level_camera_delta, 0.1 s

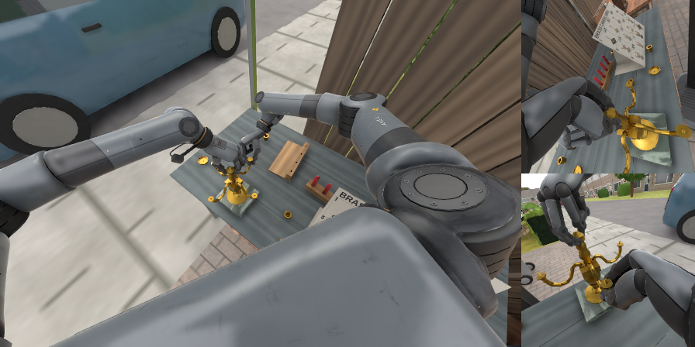R -41 588 407, 5 71 -70, -100 -1 -8, 3, tips 17 37 123, 24 55 124, 6 59 123, -14 43 56. L -106 510 321, 0 100 0, -100 0 6, 19, tips 25 -29 123, 25 -67 125, 6 -63 124, -14 -43 56. Base. Head -23 59. Camera 749, 0 86 51, 100 0 0

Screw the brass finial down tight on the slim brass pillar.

R500500501500500500497t500511496i500496499m500493497r500500500 L499499497500502500485t497478493i499517495m500509496r500501501 B500500500
